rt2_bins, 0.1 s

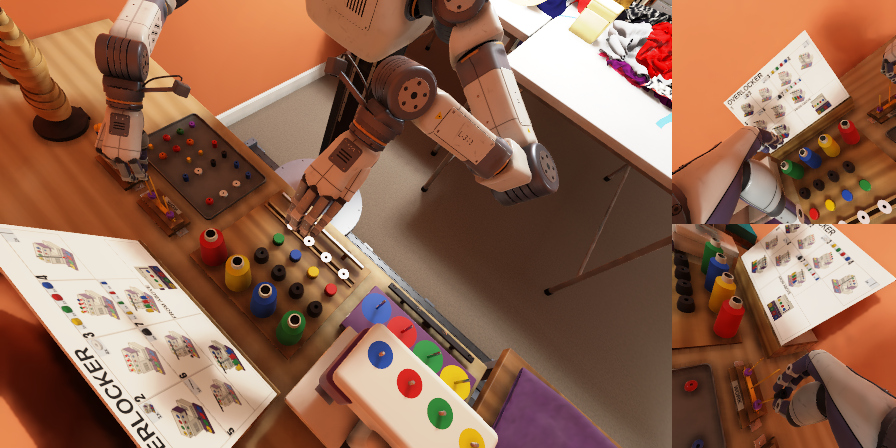R 631 -68 891, 0 0 -100, 77 64 0, 5, tips 15 36 125, 24 57 126, 6 56 125, -10 42 57, -22 42 52. L 501 290 1073, 0 0 -100, -100 0 0, 96, tips 15 12 123, 21 -106 124, 4 -106 125, -13 -107 122, -28 -104 102. Base. Camera 790 448 1550, -50 -19 -85, -65 73 22

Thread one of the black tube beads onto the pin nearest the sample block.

0 128 128 127 128 128 128 255 128 128 128 128 128 128 128 128 128 128 128 128 128 128 128 128 128 128 128 128 128 0 128 128 128 128 128 128 128 128 128 128 128 128 128 128 128 128 128 128
